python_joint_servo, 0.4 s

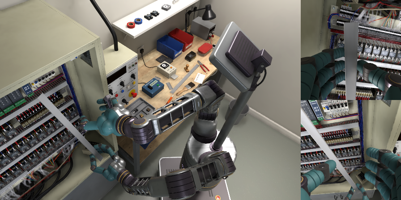R joints -74 45 -44 59 134 -85 -3, 726 75 791, 65 -59 -48, -73 -67 -15, 80, tips 0 -55 232, 37 52 235, 0 53 234, -37 53 234. L joints 17 37 6 123 -59 -55 -80, 792 51 317, 74 -67 -13, 64 74 -18, 25, tips 0 28 231, 37 -25 234, 0 -25 234, -37 -25 234. Torso joints 21. Camera 514 712 1666, -5 -63 -77, -100 4 3
right.servo_j([-1.295, 0.782, -0.772, 1.030, 2.334, -1.475, -0.044])
right.gripper.move(0.080)
right.move_thumb(0.000, -0.055, 0.232)
right.move_index(0.037, 0.052, 0.235)
right.move_middle(0.000, 0.053, 0.234)
right.move_ring(-0.037, 0.053, 0.234)
left.servo_j([0.294, 0.652, 0.103, 2.146, -1.021, -0.965, -1.392])
left.gripper.move(0.025)
left.move_thumb(0.000, 0.028, 0.231)
left.move_index(0.037, -0.025, 0.234)
left.move_middle(0.000, -0.025, 0.234)
left.move_ring(-0.037, -0.025, 0.234)
torso.move(0.021)

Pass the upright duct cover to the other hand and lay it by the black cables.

right.servo_j([-1.279, 0.760, -0.756, 0.920, 2.407, -1.596, -0.065])
left.servo_j([0.255, 0.609, 0.105, 2.202, -0.823, -0.830, -1.317])
left.gripper.move(0.010)
left.move_thumb(0.000, -0.006, 0.215)
left.move_index(0.037, -0.007, 0.227)
left.move_middle(0.000, -0.007, 0.228)
left.move_ring(-0.037, -0.007, 0.228)
